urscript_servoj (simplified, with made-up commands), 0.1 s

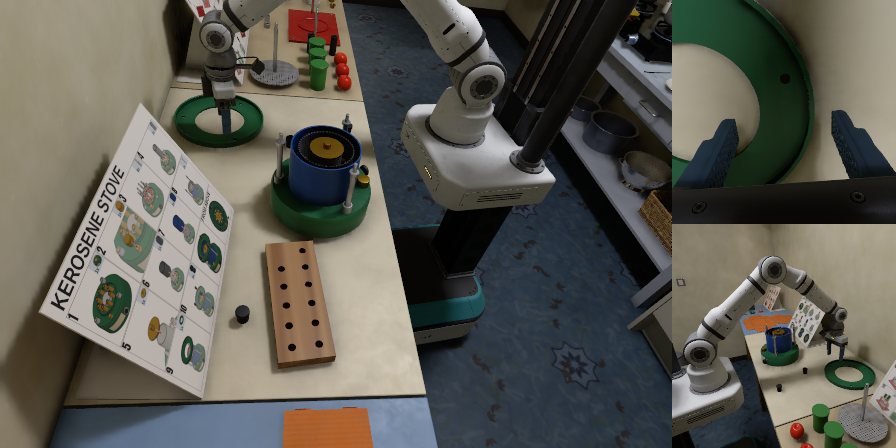R joints 9 44 87 0 49 -14, 660 -100 66, 0 0 -100, -8 100 0, 70. Torso joints 474. Base. Camera 683 846 722, -25 -63 -73, -96 23 13
servoj([0.1637, 0.7689, 1.5235, -0.0028, 0.8486, -0.2403])
rq_move(92)
set_torso([0.474])
set_base([0.000, 0.000, 0.0000])

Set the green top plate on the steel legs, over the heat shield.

servoj([0.1631, 0.7720, 1.5241, -0.0036, 0.8443, -0.2384])
